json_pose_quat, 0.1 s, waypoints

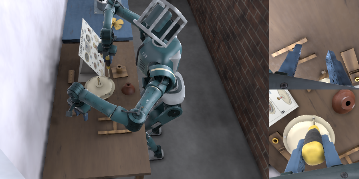R 343 -43 266, 0 1 -100, -96 27 0, 29. L 455 391 281, 0 -1 -100, 81 -58 1, 46. Base. Camera 221 1126 1371, -3 -64 -76, -100 1 3
{"right": {"position": [0.343, -0.043, 0.266], "rotation": [0.005, -0.605, 0.796, 0.002], "gripper": 0.029}, "left": {"position": [0.455, 0.391, 0.281], "rotation": [0.004, 0.889, 0.459, -0.001], "gripper": 0.046}, "base": [0.000, 0.000, 0.000]}

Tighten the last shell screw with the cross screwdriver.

{"right": {"position": [0.343, -0.042, 0.267], "rotation": [0.005, -0.842, 0.539, -0.002], "gripper": 0.000}, "left": {"position": [0.455, 0.390, 0.282]}}
